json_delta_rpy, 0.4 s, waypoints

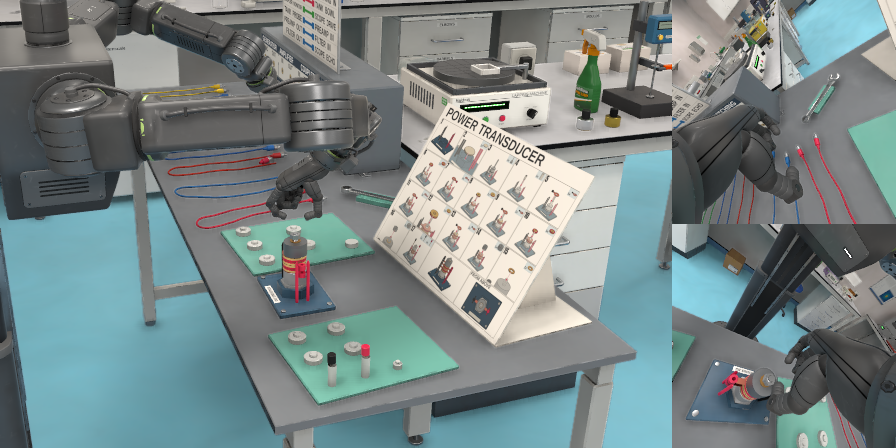R 423 -35 148, 0 0 -100, -93 36 0, 17, tips 14 18 91, 14 60 92, 5 37 61, -8 33 53, -18 32 48. L 523 341 182, 0 0 -100, -93 -36 1, 32, tips 12 -9 91, 13 -70 91, 6 -37 62, -8 -34 55, -18 -33 50. Base. Camera 9 -1325 753, 32 85 -41, 94 -35 2

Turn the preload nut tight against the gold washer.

{"right": {"position": {"x": 0.1, "y": -0.4, "z": 0.6}, "rotation": {"roll": -0.1, "pitch": 0.1, "yaw": 7.2}, "thumb": {"thumb_x": 0.0, "thumb_y": 0.1, "thumb_z": 0.0}, "index": {"index_x": 0.0, "index_y": -0.8, "index_z": 0.0}, "middle": {"middle_x": 0.0, "middle_y": 0.0, "middle_z": 0.4}, "ring": {"ring_x": -0.1, "ring_y": 0.2, "ring_z": 0.8}, "little": {"little_x": 0.4, "little_y": 0.1, "little_z": 1.6}}, "left": {"position": {"x": -0.5, "y": -0.1, "z": 0.2}, "grip": 0.40, "thumb": {"thumb_x": -0.1, "thumb_y": 0.0, "thumb_z": 0.0}, "index": {"index_x": -0.1, "index_y": -0.1, "index_z": 0.0}, "middle": {"middle_x": 0.0, "middle_y": 0.0, "middle_z": 0.1}, "ring": {"ring_x": 0.0, "ring_y": -0.1, "ring_z": -1.2}, "little": {"little_x": -0.6, "little_y": -0.1, "little_z": -1.2}}, "base": {"forward": -0.2, "left": 0.3, "turn_left": 0.0}}
